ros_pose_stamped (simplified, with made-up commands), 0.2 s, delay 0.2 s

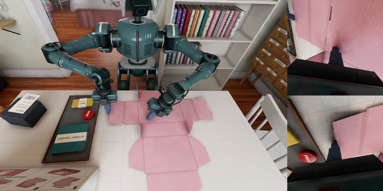R 490 -154 15, 17 1 -99, -5 100 0, 0. L 535 58 16, 3 -48 -88, -4 88 -48, 0. Base. Camera 902 3 584, -67 4 -74, 3 100 3
right_pose: {position: {x: 0.4902, y: -0.1542, z: 0.0145}, orientation: {x: -0.023, y: 0.996, z: 0.003, w: 0.085}}
right_gripper: {position: 0.0000}
left_pose: {position: {x: 0.5350, y: 0.0580, z: 0.0162}, orientation: {x: -0.022, y: 0.969, z: -0.246, w: 0.011}}
left_gripper: {position: 0.0000}
base: {forward: 0.0000, left: 0.0000, turn_left: 0.000}

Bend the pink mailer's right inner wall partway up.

right_pose: {position: {x: 0.4911, y: -0.1462, z: 0.0358}, orientation: {x: -0.030, y: 0.988, z: 0.128, w: 0.082}}
right_gripper: {position: 0.0001}
left_pose: {position: {x: 0.5349, y: 0.0578, z: 0.0072}, orientation: {x: -0.023, y: 0.970, z: -0.242, w: 0.008}}
base: {forward: -0.0001, left: -0.0001, turn_left: 0.000}
